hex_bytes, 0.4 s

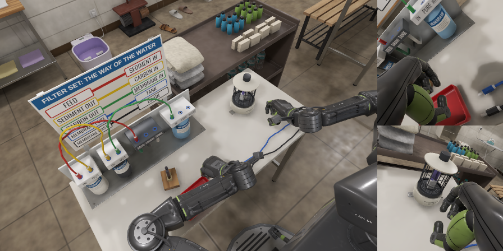R 269 796 586, -28 94 19, -8 -22 97, 8, tips 17 30 106, 18 64 108, 7 44 75, -10 40 66, -21 39 60. L 39 826 353, -7 100 -1, 64 3 -77, 8, tips 18 -30 106, 18 -64 108, 6 -44 74, -10 -40 66, -21 -39 60. Base. Camera 947, -6 82 57, 100 7 0

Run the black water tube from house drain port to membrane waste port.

2308978658A94E2555E9380080080080080080080080080080080080080080080096594493A7F1564841E91800800800800800800800800800800800800800800800800800800
